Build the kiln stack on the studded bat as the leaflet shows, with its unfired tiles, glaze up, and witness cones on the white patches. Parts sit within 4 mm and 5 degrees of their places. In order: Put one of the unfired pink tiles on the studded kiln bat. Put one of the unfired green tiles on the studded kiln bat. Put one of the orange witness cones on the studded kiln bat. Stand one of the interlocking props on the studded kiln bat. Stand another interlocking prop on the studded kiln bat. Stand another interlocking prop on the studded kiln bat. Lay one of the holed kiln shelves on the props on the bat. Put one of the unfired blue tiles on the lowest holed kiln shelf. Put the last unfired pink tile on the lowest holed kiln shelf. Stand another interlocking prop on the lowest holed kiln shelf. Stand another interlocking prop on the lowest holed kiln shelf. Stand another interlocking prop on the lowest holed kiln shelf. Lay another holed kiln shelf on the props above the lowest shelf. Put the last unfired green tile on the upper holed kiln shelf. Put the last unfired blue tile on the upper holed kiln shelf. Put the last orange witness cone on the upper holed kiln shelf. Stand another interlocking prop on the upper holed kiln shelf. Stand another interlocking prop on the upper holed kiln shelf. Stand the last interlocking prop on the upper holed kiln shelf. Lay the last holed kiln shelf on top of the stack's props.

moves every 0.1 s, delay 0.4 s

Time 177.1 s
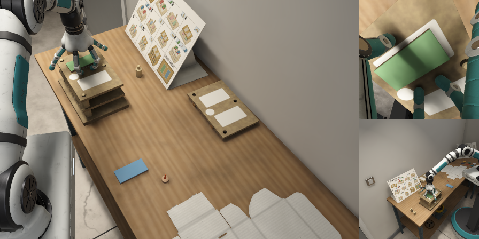C551 R423714485500600500556500417084t500433647i607465635m525533646r475534647l395465635e425600397

R496498505500499500500t500515500m493491500r507490500
R495499506t500512500m497497500r503496500
R496499505t500511500m498497500r503497500
R497500504500499500500t500511500
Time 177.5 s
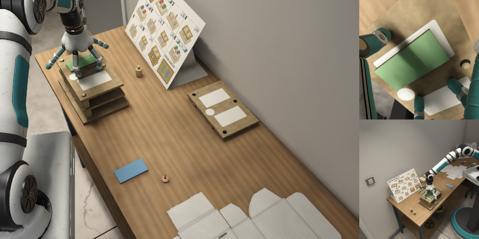C551 R422714486500600500556500417099t500433647i612464630m531542647r469543647l388464630e424601397

R498500502t500501500r501498500
Rt500504499i498501502m497496499r503495499l501500501
Rt500508498i495502504m495493498r505493498l503501503
Rt500512497i494502505m493490497r507489497l505502504
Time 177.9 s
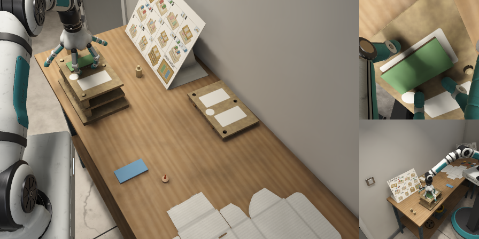C551 R421714489500600500556500417077t500449647i613463629m526536647r474536647l387463629e424603398

Rt500510498i494502505m494491498r506491498l506502505
Rt500498502i504499496m501502502r498502502l497499498
Rm501502502r498503502
Rt500500501i505498496m501501501r500501501l497499498
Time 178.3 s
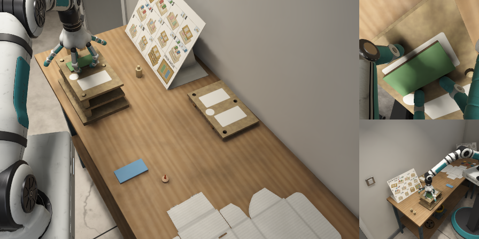C551 R420715489500600500557500418063t500457646i609464632m522531645r478531646l389464630e423604399

Rt500508498i498500502m497495498r504495498l503501503
Rt500512496i494502505m495492497r506491497l507502506
Rt500510497m495493497r505492497l507502506
Ri494502505l507502505
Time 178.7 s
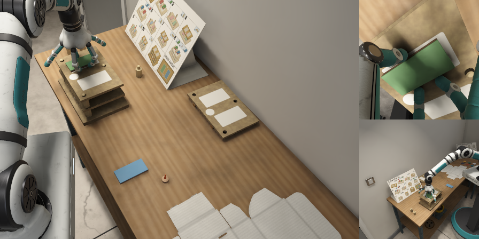C551 R420714489500600500557500418059t500458647i611464630m521529646r479529646l387463629e423604398

Rt500509497i494502505m496494498r504494498l506502505
Ri494502504l506502505
Ri494502504l506502504
Ri494502504r503493498l503501502
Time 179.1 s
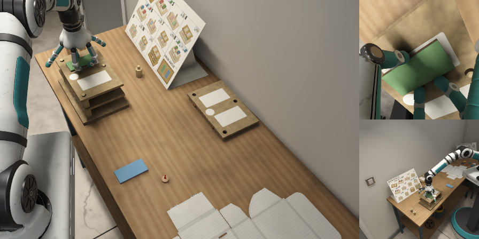C551 R420715489500600500557500418050t500464645i606466635m518526645r482525645l394465635e423604398

Ri493502504m498494498l502501501
R500498499i493502504l503501502
R501497499501501500500
R502497500501502500500i495502502l503501502
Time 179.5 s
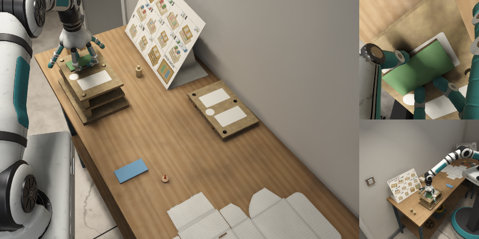C551 R420714489500600500557500418049t500464645i599468640m517525645r483525645l401468641e423604398

R503498501500503500500
R502501501
R502503500500501500500t500507498m500496499r501495498
Rt500502500i501500500m500499500r500499500
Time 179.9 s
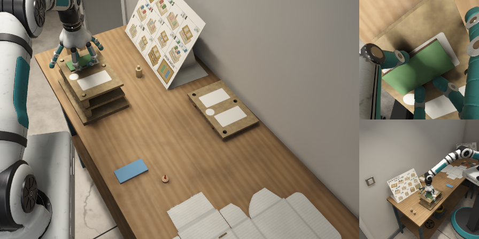C551 R420714489500600500556500417048t500464645i592470644m517525645r483525646l404469642e424603398

Rt500499500m501500500r500501500
Rm501501500r499501500
Rt500500499r499501500
Rt500499500m502502501r499501501
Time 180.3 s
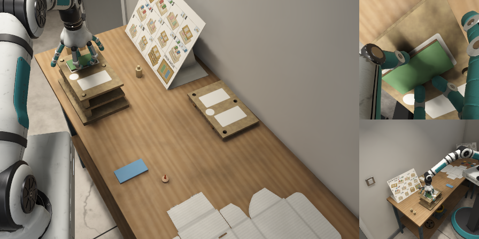C551 R421714490500600500554500416046t500464645i589471645m516524644r484524645l405469643e424604399

Rt500497500m503503501r498503501
Rt500494500i508497496m507507501r494507501l494498496
Rt500493501i513495492m507508502r493508501l490497493
Rt500496501i513495492m505506501l487496490
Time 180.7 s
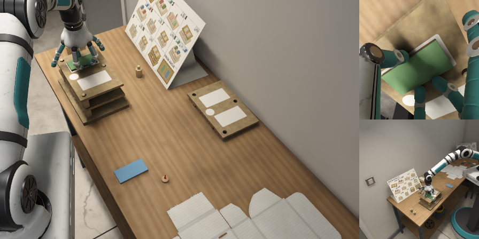C551 R421714490500600500554500416050t500462645i590471645m517525644r483526645l405469643e424604399

Rt500500501i512496491l488496491
Rt500502500i511497491r497502500l492497493
Rt500502500l495498495
Rl497499497
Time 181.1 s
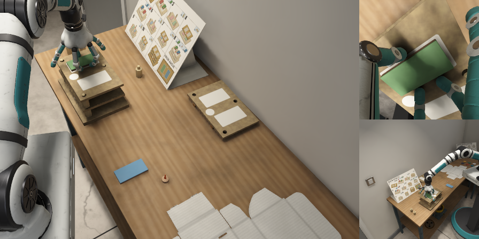C551 R421715490500600500554500416065t500456646i599468640m523532646r478532646l399467639e424604399

Rt500501500i503499498
R500498498t500499500m501501500
R500490497t500499500
R502481494
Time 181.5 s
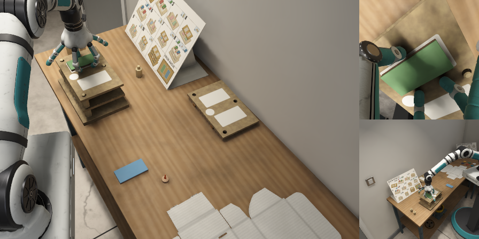C551 R421714490500600500554500416068t500457646i611464631m524534646r475534646l389464630e424604399

R510478480
R519482464
R526489451500501500500
R529496443
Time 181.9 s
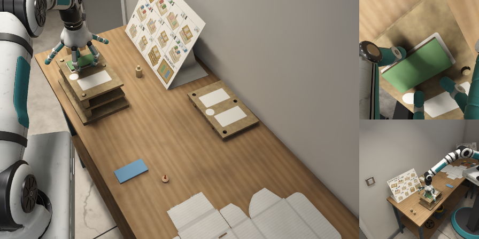C551 R421711489500600500554500416070t500457646i613463629m525535646r474534646l388463629e424601397

R530502440
R531505439
R531507439
R530507440499501500500
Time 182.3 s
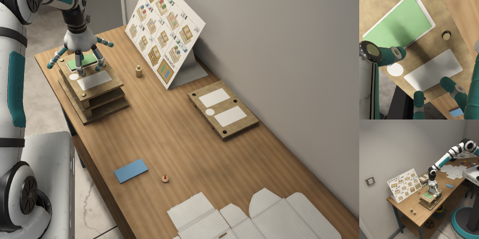C551 R431706470500600501553501415070t500457646i613464629m525535646r474534646l388463629e429585386

R530507440
R530507440
R530508440
R530510440
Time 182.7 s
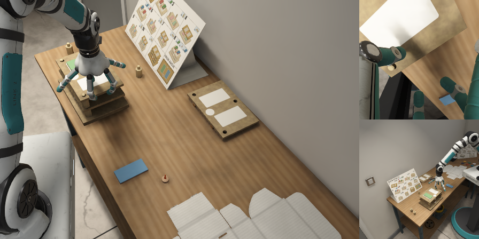C551 R445709445500600501553501415070t500457646i613464629m525535646r474534646l388463629e434573373

R530513441500501500500
R529517442
R527524446
R523529453
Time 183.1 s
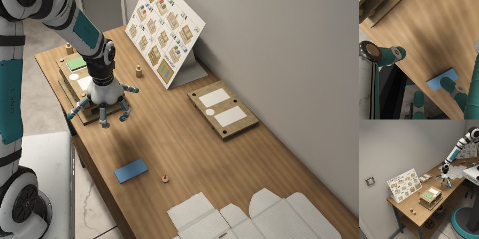C551 R458713420500600500553501415070t500457646i613464629m525535646r474534646l388463629e440567363

R515530469
R507525484
R502514495
R500504498
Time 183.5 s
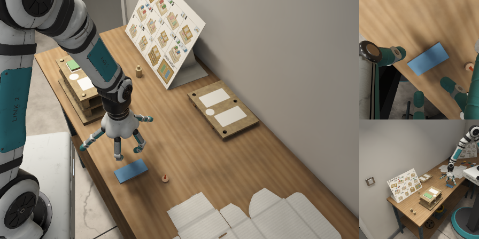C551 R469723397499600501552501415070t500457646i613464629m525535646r474534646l388463629e449567360

hold
hold
R500512500
R501525500
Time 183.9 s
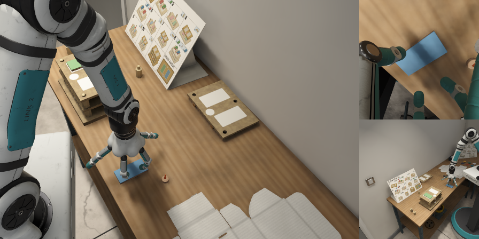C551 R471730394500600500552501415070t500457646i613464629m525535646r474534646l388463629e454571364

R502529500
R502525500500500499500t500501500m500499500r501500500
R500518499t500505500m497496500r503497500
R499511499t500508500m495494500r505494500
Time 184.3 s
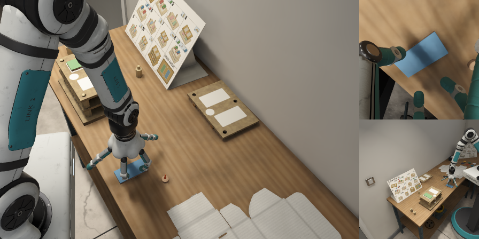C551 R471735394500600500552500415070t500457646i613464629m525535646r474534646l388463629e456575368

R500505500500500500500t500510500m494492500r506491500
Rt500511500m493491500r507491500
Rt500503499m499498499r501498499
Rt500506497i497501502m498497498r502497498l503501503
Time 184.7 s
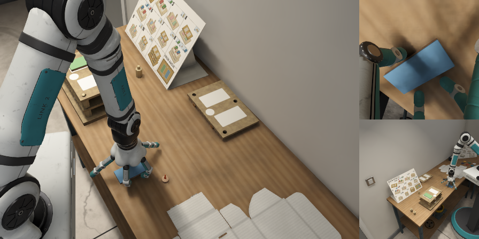C551 R472744394500600500552500415062t500461646i613464629m523532646r477532646l388463629e460582374

R499499498t500510495i494502505m496494496r504494496l506502505
R499491498i494502505m496493497
R499480500t500510497i494502505m496492498r504493498l506502505
R496465507i494502505l506502505
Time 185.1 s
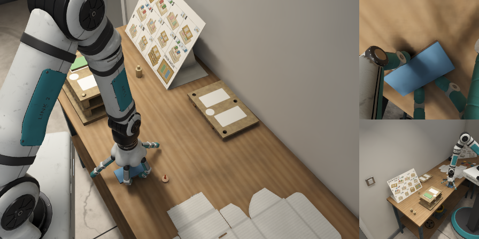C551 R472744394500600500552500415053t500465646i612464630m520528646r480528646l388463630e460582374

R491454515i494502505r503493498l506502504
R485453526t500510496i494502504m497492497l506502504
R481458536500499500500i494502504l506502504
R477466545i494502504l507502504
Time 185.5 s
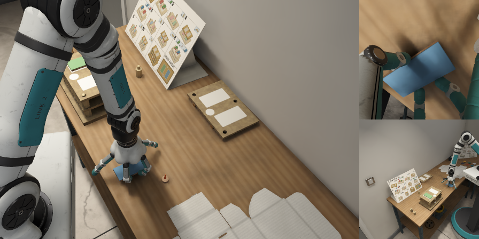C551 R472736395500600500552500415051t500466646i605466636m519528646r481528646l395466636e456576369

R475472550i494502504l507502504
R474479552r502492497l507502504
R474483552i498501501m498492497l506502503
R473487553
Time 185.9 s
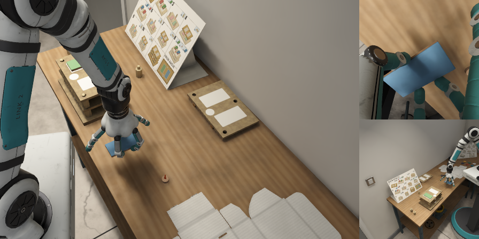C551 R464719410501600500553500415051t500466646i598468641m519527646r481528646l403468641e444568363

R473488554
R473489554t500511496i499500500r502493498
R473489553501499501500
R474489551i497500501
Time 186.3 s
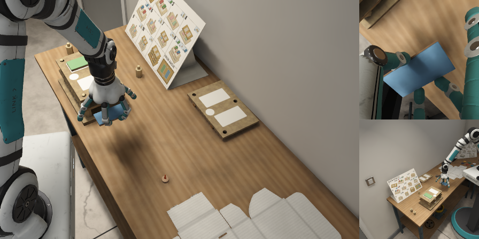C551 R453711433501600499553499415051t500466646i594470644m519527646r481527646l410470644e438570369

R476489548i497501501
R481492537
R487494524
R494496511
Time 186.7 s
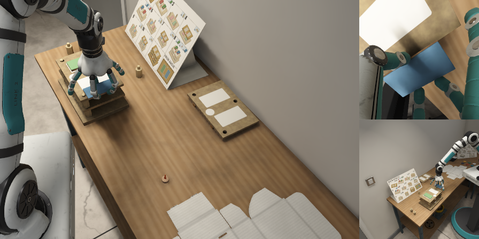C551 R441707456500600499554499416051t500466646i592470644m519527646r481527646l411471645e433578379

hold
R500499499
hold
R500500499
